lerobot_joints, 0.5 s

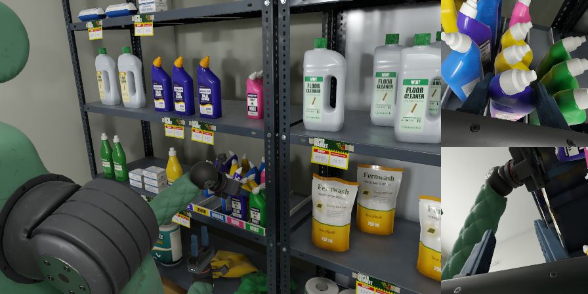R joints 15 -6 -17 68 -1 96 -111, 724 -27 -1, 1 0 100, 100 -5 -1, 55. L joints 38 5 -43 103 3 -77 31, 854 -132 116, 79 -25 -56, -31 -95 -1, 55. Torso joints 694. Base. Camera -236 -583 642, 86 41 -29, 41 -91 -6
{"right_j1.pos": 15.5, "right_j2.pos": -5.7, "right_j3.pos": -16.8, "right_j4.pos": 67.9, "right_j5.pos": -0.7, "right_j6.pos": 95.8, "right_j7.pos": -110.8, "right_grip.pos": 50, "left_j1.pos": 37.9, "left_j2.pos": 5.0, "left_j3.pos": -43.2, "left_j4.pos": 102.9, "left_j5.pos": 2.7, "left_j6.pos": -77.3, "left_j7.pos": 31.2, "left_grip.pos": 50, "t1.pos": 694.1, "forward.pos": 0.0, "left.pos": 0.0, "turn_left.pos": 0.0}

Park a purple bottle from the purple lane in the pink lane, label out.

{"right_j1.pos": 15.5, "right_j2.pos": -5.7, "right_j3.pos": -16.8, "right_j4.pos": 67.9, "right_j5.pos": -0.7, "right_j6.pos": 95.9, "right_j7.pos": -110.8, "right_grip.pos": 50, "left_j1.pos": 37.2, "left_j2.pos": 5.0, "left_j3.pos": -43.1, "left_j4.pos": 101.8, "left_j5.pos": 3.3, "left_j6.pos": -76.9, "left_j7.pos": 31.0, "left_grip.pos": 63, "t1.pos": 694.1, "forward.pos": 0.0, "left.pos": -0.1, "turn_left.pos": 0.0}
